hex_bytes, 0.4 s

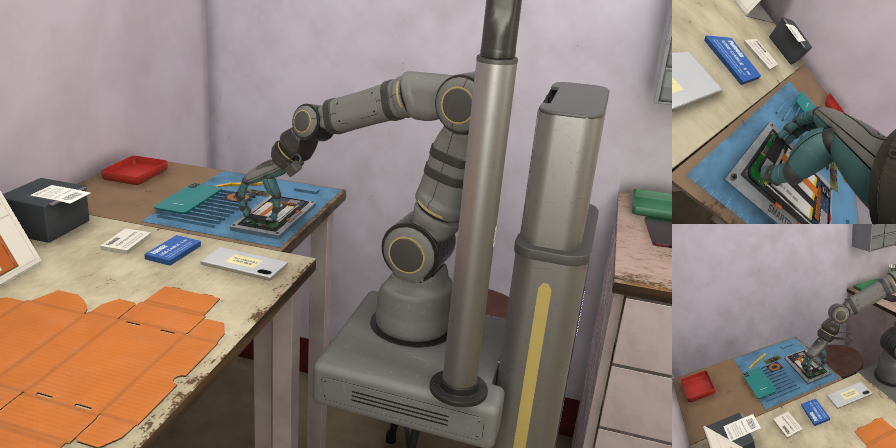R -129 543 1331, 1 100 2, -94 0 33, 45, tips 13 10 104, 17 66 105, 3 68 105. Base. Camera 581, 1 39 92, 100 -3 0

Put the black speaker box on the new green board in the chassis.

80680B839800800800A10800800800800800800800800800800800800
